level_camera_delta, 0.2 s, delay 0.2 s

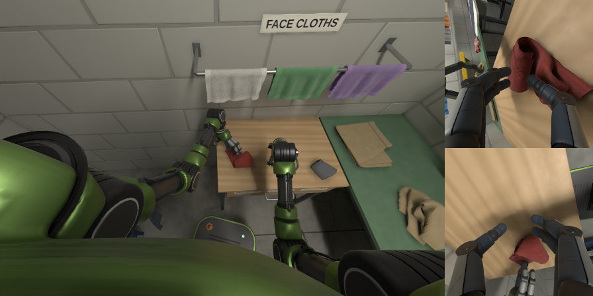R 257 730 362, 3 100 8, -34 9 -94, 40, tips 0 -29 145, 12 28 147, -12 28 147. L 77 779 423, 61 53 -60, -38 85 36, 26, tips 0 22 146, 12 -21 147, -12 -21 147. Base. Head 14 60. Camera 1637, 0 87 50, 100 0 0

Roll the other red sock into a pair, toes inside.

R500500500500500500501t500500500i500501501m500500500 L506479491499506497518t500509500i500491500m500491500 B500500500
